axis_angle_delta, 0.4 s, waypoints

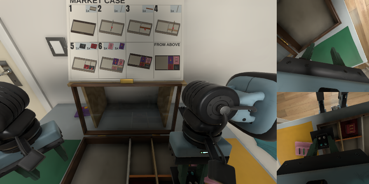R 338 -130 102, -27 0 -96, -2 100 0, 33. L 368 243 99, 0 -2 -100, -67 74 -2, 55. Base. Head 0 32. Camera 237 0 419, 85 0 -53, 0 -100 0

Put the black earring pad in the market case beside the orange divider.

right position: -1.3 3.1 -1.5; rotation: 0.08 -0.01 -1.00 0.5; gripper: 2.0
left position: 5.3 8.1 0.0; rotation: 0.00 0.01 1.00 15.7
base: 0.0 0.0 0.0
head: -0.1 0.1
